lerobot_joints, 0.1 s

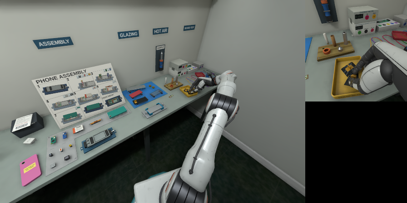R joints 51 54 48 27 81 -60, 689 -439 24, 17 56 -81, 95 -30 -1, 3, tips 22 49 176, 22 84 178, 9 62 105, -14 57 94, -30 55 84. Torso joints 329. Camera 23 130 581, 73 -22 -65, -29 -96 0
{"j1.pos": 50.9, "j2.pos": 53.7, "j3.pos": 48.2, "j4.pos": 27.5, "j5.pos": 80.8, "j6.pos": -60.0, "grip.pos": 2, "thumb_x.pos": 21.8, "thumb_y.pos": 48.6, "thumb_z.pos": 176.5, "index_x.pos": 22.4, "index_y.pos": 84.5, "index_z.pos": 178.2, "middle_x.pos": 9.0, "middle_y.pos": 61.8, "middle_z.pos": 105.2, "ring_x.pos": -13.9, "ring_y.pos": 57.0, "ring_z.pos": 93.9, "little_x.pos": -30.0, "little_y.pos": 55.3, "little_z.pos": 84.5, "t1.pos": 329.0}

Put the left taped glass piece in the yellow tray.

{"j1.pos": 50.9, "j2.pos": 53.0, "j3.pos": 47.4, "j4.pos": 26.6, "j5.pos": 81.9, "j6.pos": -59.2, "grip.pos": 4, "thumb_x.pos": 21.8, "thumb_y.pos": 46.6, "thumb_z.pos": 176.5, "index_x.pos": 22.4, "index_y.pos": 86.5, "index_z.pos": 178.2, "middle_x.pos": 9.0, "middle_y.pos": 61.7, "middle_z.pos": 105.2, "ring_x.pos": -14.0, "ring_y.pos": 57.0, "ring_z.pos": 93.8, "little_x.pos": -30.0, "little_y.pos": 55.9, "little_z.pos": 84.0, "t1.pos": 329.1}
